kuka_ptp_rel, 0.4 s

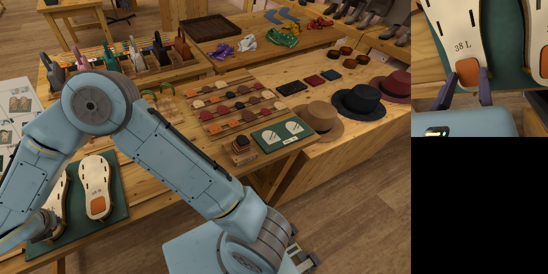R joints -32 47 48 106 -94 64 -74, 355 465 42, 40 7 -91, 0 -100 -7, 41. Torso joints 515. Base. Camera 9 152 626, 58 -28 -77, -43 -90 0

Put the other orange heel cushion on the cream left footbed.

PTP_REL {A1 -0.59, A2 -0.14, A3 -0.46, A4 0.26, A5 -0.82, A6 0.31, A7 0.72}
GRIP(31.3)
